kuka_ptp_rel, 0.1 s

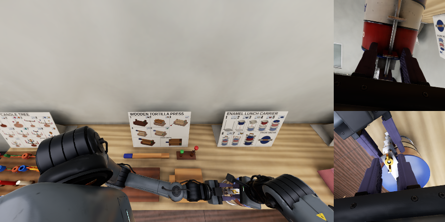R joints 108 15 -130 99 -53 13 -140, 477 -99 227, 0 0 -100, 75 66 0, 30. L joints -7 1 -42 96 13 -14 -4, 475 -98 164, 84 -49 -25, 50 86 0, 42. Torso joints 543. Base. Head 60 54. Camera 197 63 867, 29 51 -81, 87 -50 0

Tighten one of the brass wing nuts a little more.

R: PTP_REL {A1 0.00, A2 -0.03, A3 0.02, A4 0.02, A5 -0.01, A6 -0.01, A7 0.05}
L: PTP_REL {A1 -0.01, A2 0.01, A3 -0.01, A4 -0.05, A5 0.00, A6 0.10, A7 0.01}
